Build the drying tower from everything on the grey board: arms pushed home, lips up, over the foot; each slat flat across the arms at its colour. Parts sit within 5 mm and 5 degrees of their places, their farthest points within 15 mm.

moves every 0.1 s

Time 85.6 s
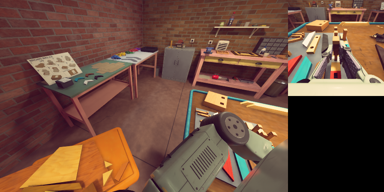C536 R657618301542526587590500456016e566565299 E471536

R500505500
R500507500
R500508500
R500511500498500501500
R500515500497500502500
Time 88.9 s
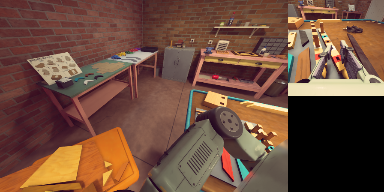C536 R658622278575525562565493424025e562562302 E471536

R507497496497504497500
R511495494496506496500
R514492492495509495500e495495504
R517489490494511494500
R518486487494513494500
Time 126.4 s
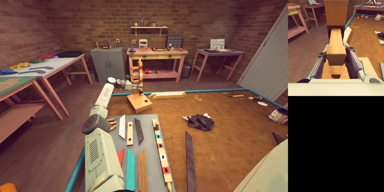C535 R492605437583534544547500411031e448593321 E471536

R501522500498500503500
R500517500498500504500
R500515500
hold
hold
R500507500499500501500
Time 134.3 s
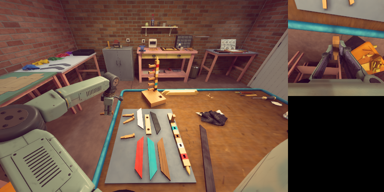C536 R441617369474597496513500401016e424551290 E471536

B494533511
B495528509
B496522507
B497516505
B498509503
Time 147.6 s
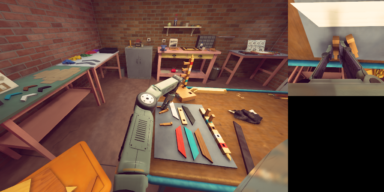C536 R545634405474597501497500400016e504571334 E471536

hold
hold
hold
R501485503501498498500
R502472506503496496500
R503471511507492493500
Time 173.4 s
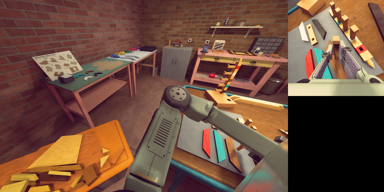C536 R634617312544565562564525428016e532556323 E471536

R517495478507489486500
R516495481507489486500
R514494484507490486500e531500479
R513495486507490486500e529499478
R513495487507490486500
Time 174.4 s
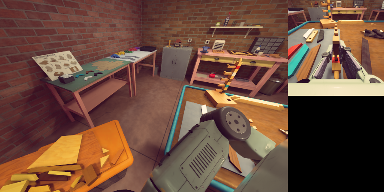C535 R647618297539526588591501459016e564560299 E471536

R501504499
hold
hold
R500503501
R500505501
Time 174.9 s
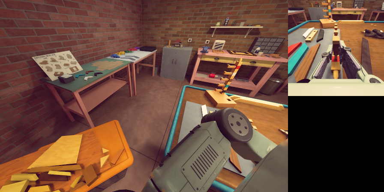C536 R647619298539526588591500459016e565561298 E471536

R500507501
R500508500499500501500
R500511500498500501500
R500515500497500501500
R500520500
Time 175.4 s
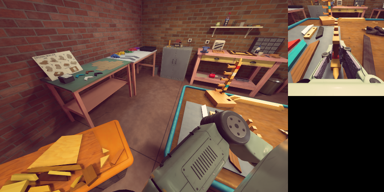C535 R648624298539528588591500460016e566564299 E471536

R500521499e505506495
R500515499e505502494
Re502502498
hold
hold
R500504500499500501500
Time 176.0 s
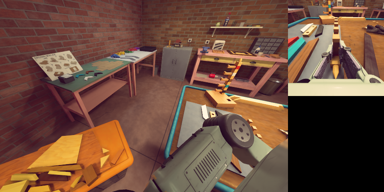C535 R648627298539527588592499460016e567565297 E471536

R500501500500500501510
R500500500500500500509
hold
hold
hold
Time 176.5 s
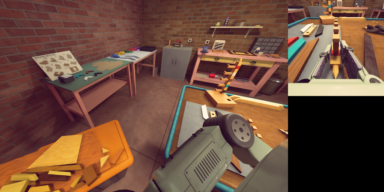C536 R648627297539527588592500460025e567564297 E471536

hold
R497492489500501500500
R495483480499502500500
R498472482499503500500
R501466491499503499500
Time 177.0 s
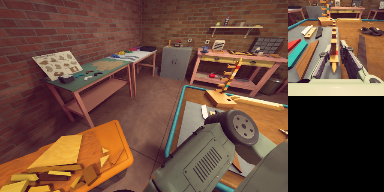C535 R647618291542527586590499456025e566560296 E471536

R498466499500499500500
R494473504501496501500
R496484503
R499495502501499500500e500494497
R500500501
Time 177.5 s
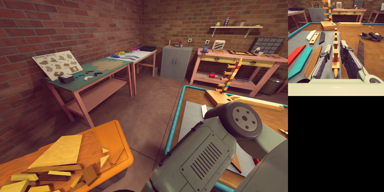C536 R645608292539527588591500459025e564553296 E471536

hold
hold
hold
B500499499
B500495497
B500490493
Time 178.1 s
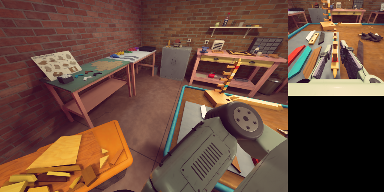C535 R645608292539527588591500459025e563553296 E471536

B500484489
B500479486
B500475483
B500471480
B500467478
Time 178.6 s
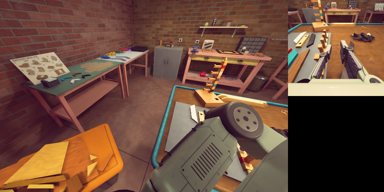C535 R645608292539527588591500459025e561553295 E471536

B500464475
B500462474
B500459472
B499458472
B499459472
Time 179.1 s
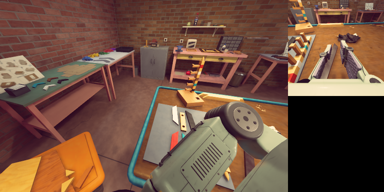C536 R645609292539527588591500459025e561553295 E471536

B499459472
B500459472
B500461474
B500463474
B500466476
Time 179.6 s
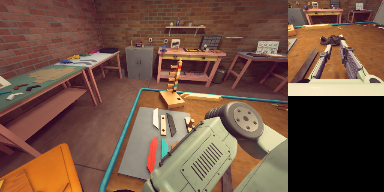C536 R645609292539527588591500459025e561553295 E471536

B500470480
B500474483
B500478485
B500482488
B500487491
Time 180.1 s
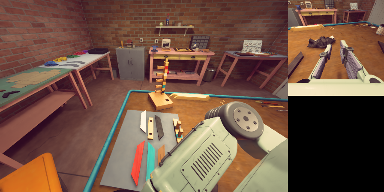C536 R645609292539527588591500459025e564553296 E471536

B500493495
hold
hold
hold
hold
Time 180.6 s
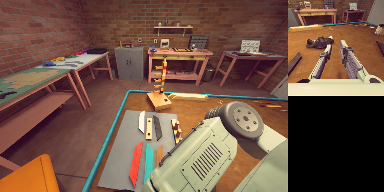C536 R645608292539527588591500459025e564553296 E471536

R494496503500504504515
R487491506499509508500
R482489508498512511500
R479489509499513512500e463480527
R478489510499513512500e461492531
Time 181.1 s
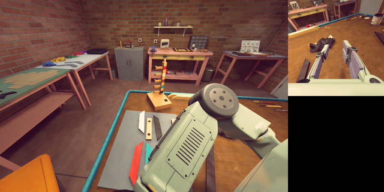C535 R636604295550536579581514442040e551544305 E471536

R477490510499513513500e458502534
R477490510499513513500e457508533
R476491510499514513500e454513533
R475492510499514512500e454517530
R474493510499513512500e453518527
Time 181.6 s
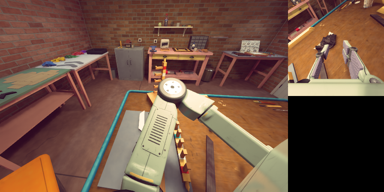C536 R624599300558549565560528425040e527548323 E471536

R473494510499513512500e453510519
R472495510500514512500
R470496510500514512500
R469497510499514513500
R469499510499514513500
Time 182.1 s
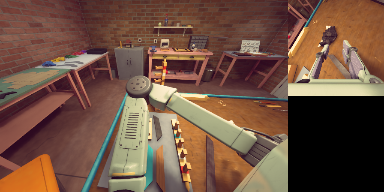C536 R608596305560564549531538413040e499549329 E471536

R467501510500514512500
R465503510500514512500
R463504510500514512500
R461507510500514512500
R458510510500515512500
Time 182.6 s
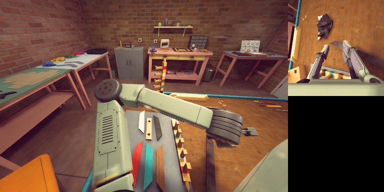C536 R586598311554578532494541409040e472551327 E471536

R456512511500515512500
R455514511500515512500
R458514510501515511500
R462513509502515511500e470515487
R465512509503515512500e477511489
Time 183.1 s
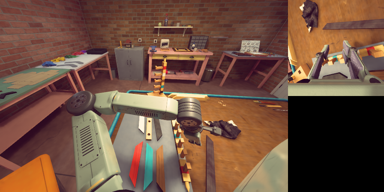C536 R565604316546587520464539415040e449560319 E471536

R469511508503514512500e483507491
R473511508503514512500
R477509507504515511500
R482508507505515511500
R485507506505515510500
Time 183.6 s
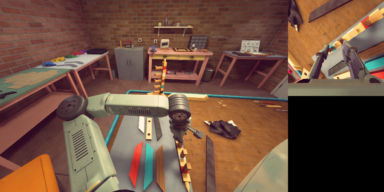C536 R551610320532594516434533432040e442562315 E471536

R489505505506515510500
R493504504506514510500
R497503504506514510500
R500502504506514509500
R503502503507515509500
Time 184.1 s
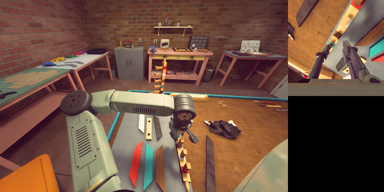C536 R548612322518596520412525460040e446558316 E471536

R505502502507515509500
R506502502507515509500
R507502502506515509500
R507503503506514509500
R507505503507514509500
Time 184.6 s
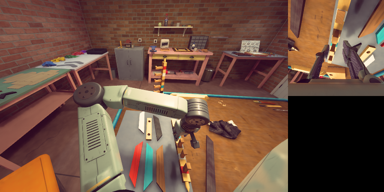C536 R551613323509596527402513487040e456552321 E471536

R506509502506514509500
R506515502506514509500
R504524501504510506500
R502529500502504503500
R500520500
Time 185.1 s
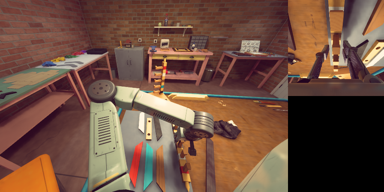C536 R554625324502594534400499507040e465551324 E471536

hold
R500500499
hold
hold
R500500500500501500500
R500505500
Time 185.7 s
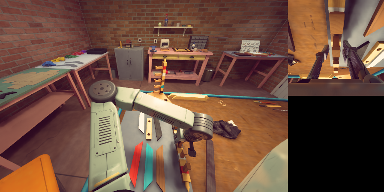C536 R554625324502594534400500507040e466552325 E471536

R500513501
R500519501
R500520500
R500515500
R500507500
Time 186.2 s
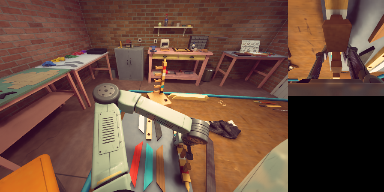C536 R554634324502594534400500508040e467556326 E471536

hold
hold
R500500500500500500460
hold
hold
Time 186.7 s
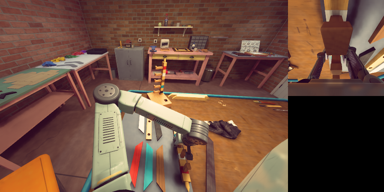C536 R554634324502594534400500508035e467556327 E471536

hold
hold
hold
hold
hold
R500483502498499498500
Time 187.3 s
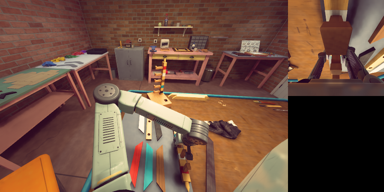C536 R554634324502594534400500508031e467556327 E471536

R500466505497497497500e484493493
R499463510494493494500
R499470515490490491500
R499478518489489489500
R498485518489489489500
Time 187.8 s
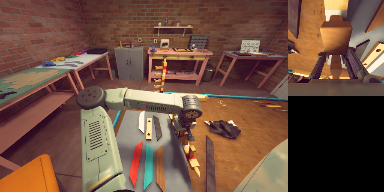C536 R553617331513597520402515491031e456557322 E471536

R498489518489489489500
R499491519489488489500
R499491519490488489500
R499490519490489489500
R499489520489489490500
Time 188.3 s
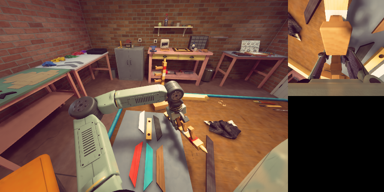C536 R552612342531595504411530465031e447567319 E471536

R499488523489488490500
R499485525490488489500
R499484526490488489500
R499482528490488489500
R500480531491488489500
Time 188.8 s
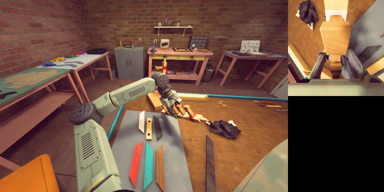C536 R552604355548587495427537442031e444574319 E471536

R500477535491487490500
R500475537491486490500
R500474538491487490500
R500473539492487489500
R500475539492486489500
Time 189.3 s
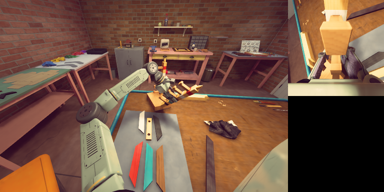C536 R551589378568574495455536418031e449576321 E471536

R500478537492486490500
R499481535492485490500
R499484532492485489500
R498487529492486489500
R498490528492486490500
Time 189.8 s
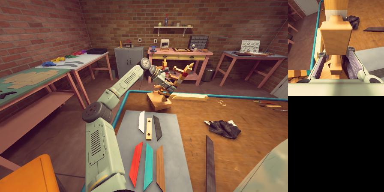C536 R551581396581559504485527405031e453577324 E471536

R498492527492486489500
R498493525492486489500
R497494524492486489500
R497495524492486489500
R496498524492486490500
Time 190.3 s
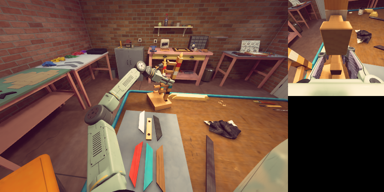C536 R549578410589543518515511402031e453582324 E471536

R496501523492486490500
R497511518494489492500
R498520513496492494500
R499515506498496497500
R500504501
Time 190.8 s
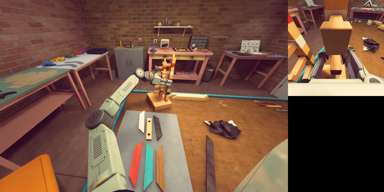C536 R548584417589535528530500405031e452589323 E471536

R500499499500500500500
hold
hold
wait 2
R499499499
hold
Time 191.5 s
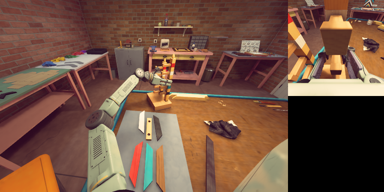C536 R548584417589535528530500405031e452589323 E471536

hold
hold
R499502500
R499505501
R499508501
R500509500500500501500
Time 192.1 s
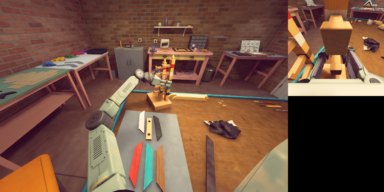C536 R548586417590534528530500405031e452590323 E471536

R500513499
R500518500499500502500
R500522501
R500527501
R500529501
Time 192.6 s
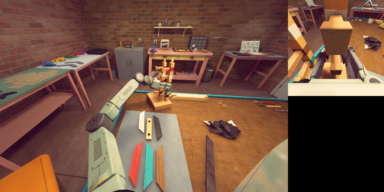C535 R548591417590534529530500405031e452594323 E471536

R500529500
R501525500499500504500
R501521501
R500516501498500504500
hold
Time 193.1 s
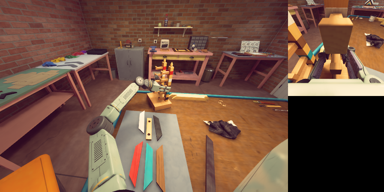C535 R548598417589534529531500405031e452597322 E471536

hold
hold
R501506500499501502500
R501502500499501501511
R500501500
R500501500500500501500
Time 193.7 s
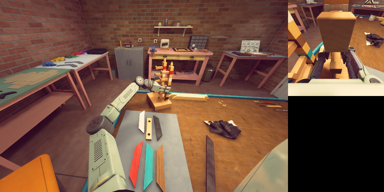C536 R547598417589536528530500405035e452597321 E471536

hold
R501500500500500500500
R500500500
hold
hold
hold
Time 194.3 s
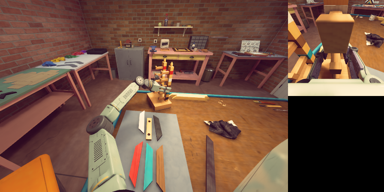C536 R548598417589536529530500405042e451597322 E471536

R483499495
R465498489500501501504
R456499484502503503500
R459504482504507506500
R468509483506510509500
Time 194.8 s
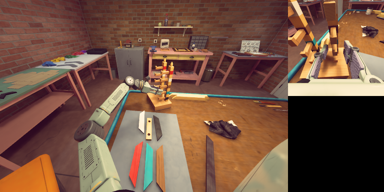C535 R529599409588540524524506403046e442598315 E471536

R479512485508512511500
R484514486509513513500
R487514487508513513500
R487513487508513512500
R487511487508513512500
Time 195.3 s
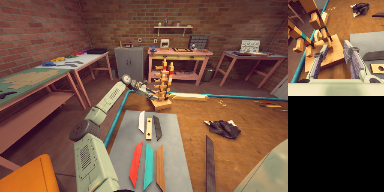C536 R521606402581557512497525403046e439595313 E471536

R489511485508514513500
R491509484507514512500
R493507483507514512500
R496506482507514512500
R500503480506515511500
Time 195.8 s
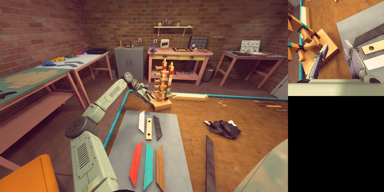C536 R517610392568573501465534413046e437589313 E471536

R502500479505515510500
R506497477505515511500
R509495476505515511500
R512493475504516510500
R514493474504517510500
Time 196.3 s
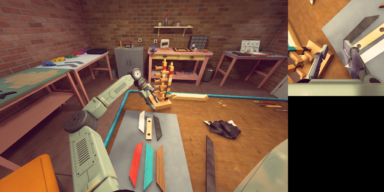C536 R522608379551586491435531431046e439581315 E471536

R513496475504516510500
R511499475504516510500
R508502476505515510500
R506506478505515510500
R505509480505515510500
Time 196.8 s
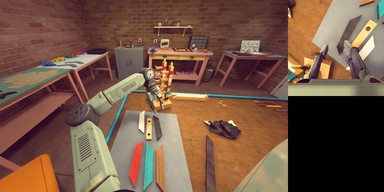C535 R527609366530595488413522456046e442574317 E471536

R503513481506515510500
R501516481507515511500
R499518482507515511500
R499520483507514510500
R499523484507514510500
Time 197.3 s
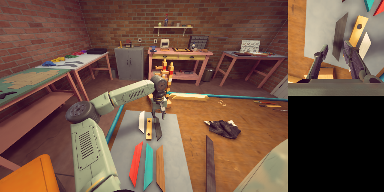C536 R527619356507600496401507485046e443571317 E471536

R499526487505511508500
R499528490503508505500
R500519495502504503500
R500506499501501501500
hold
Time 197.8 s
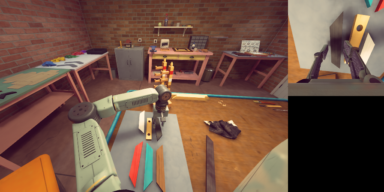C535 R527628353500600500400500495046e444573318 E471536

hold
R500507500
R500515500
R500518500
R500516500
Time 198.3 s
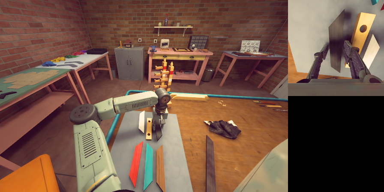C536 R527634353500600500400500495046e443575318 E471536

R500510500
hold
hold
R500500500500500500460
R500500500500500500460
